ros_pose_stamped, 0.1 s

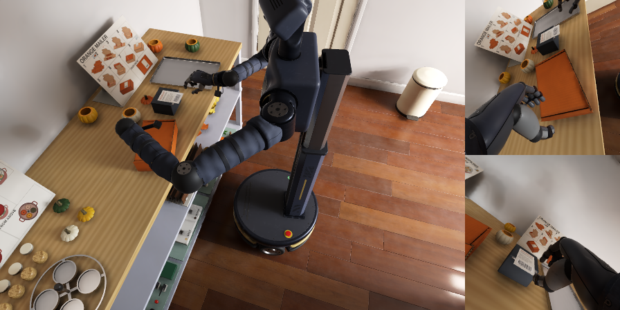R 482 -193 986, 61 -7 -79, 78 -10 62, 15, tips 15 25 125, 16 68 126, 6 43 75, -10 40 66, -22 39 60. L 592 192 1003, -3 14 -99, -42 90 14, 55, tips 15 -12 124, 21 -82 125, 4 -82 125, -12 -83 122, -28 -85 109. Base. Camera 107 867 1951, 10 -58 -81, -99 -12 -3
right_pose: {position: {x: 0.4821, y: -0.1934, z: 0.9863}, orientation: {x: 0.708, y: 0.626, z: 0.217, w: 0.245}}
right_gripper: {position: 0.0155}
right_thumb: {thumb_x: 0.0150, thumb_y: 0.0251, thumb_z: 0.1249}
right_index: {index_x: 0.0156, index_y: 0.0678, index_z: 0.1256}
right_middle: {middle_x: 0.0064, middle_y: 0.0434, middle_z: 0.0745}
right_ring: {ring_x: -0.0099, ring_y: 0.0401, ring_z: 0.0663}
right_little: {little_x: -0.0216, little_y: 0.0391, little_z: 0.0599}
left_pose: {position: {x: 0.5925, y: 0.1922, z: 1.0035}, orientation: {x: -0.215, y: 0.974, z: 0.073, w: 0.003}}
left_gripper: {position: 0.0546}
left_thumb: {thumb_x: 0.0151, thumb_y: -0.0122, thumb_z: 0.1243}
left_index: {index_x: 0.0210, index_y: -0.0817, index_z: 0.1255}
left_middle: {middle_x: 0.0039, middle_y: -0.0819, middle_z: 0.1254}
left_ring: {ring_x: -0.0122, ring_y: -0.0828, ring_z: 0.1218}
left_little: {little_x: -0.0278, little_y: -0.0846, little_z: 0.1091}
base: {forward: 0.0000, left: 0.0000, turn_left: 0.000}

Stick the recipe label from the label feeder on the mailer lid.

right_pose: {position: {x: 0.4849, y: -0.1922, z: 0.9852}, orientation: {x: 0.708, y: 0.626, z: 0.216, w: 0.245}}
right_thumb: {thumb_x: 0.0151, thumb_y: 0.0251, thumb_z: 0.1249}
right_index: {index_x: 0.0154, index_y: 0.0681, index_z: 0.1256}
right_ring: {ring_x: -0.0100, ring_y: 0.0401, ring_z: 0.0664}
right_little: {little_x: -0.0213, little_y: 0.0391, little_z: 0.0592}
left_pose: {position: {x: 0.5944, y: 0.1939, z: 1.0017}, orientation: {x: -0.215, y: 0.974, z: 0.072, w: 0.001}}
left_gripper: {position: 0.0549}
left_thumb: {thumb_x: 0.0150, thumb_y: -0.0113, thumb_z: 0.1245}
left_index: {index_x: 0.0212, index_y: -0.0821, index_z: 0.1257}
left_middle: {middle_x: 0.0039, middle_y: -0.0821, middle_z: 0.1255}
left_ring: {ring_x: -0.0122, ring_y: -0.0826, ring_z: 0.1218}
base: {forward: 0.0006, left: 0.0000, turn_left: 0.003}
